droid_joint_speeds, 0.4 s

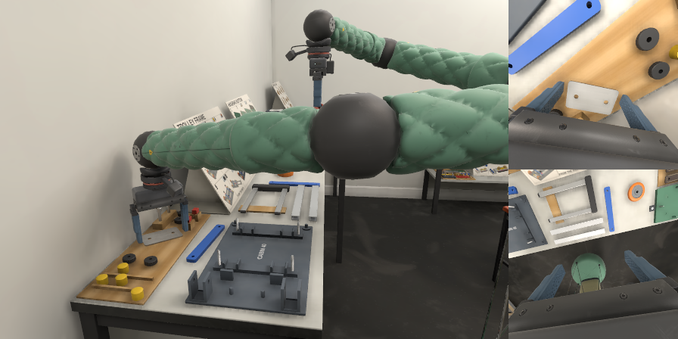R joints 108 53 -91 117 -74 98 -116, 665 -228 1106, 0 0 -100, 0 -100 0, 110. L joints 90 19 -102 54 97 -80 -15, 1030 133 828, 0 0 -100, 77 64 0, 103. Torso joints 586. Base. Camera 645 860 1218, 19 -94 -29, -98 -19 -3

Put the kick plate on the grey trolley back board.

[0.00, 0.00, 0.00, 0.00, 0.00, 0.00, 0.00, 0.00, -0.03, -0.01, 0.01, -0.01, -0.02, 0.02, 0.00, 0.06, 0.000, 0.000, 0.000, 0.000]
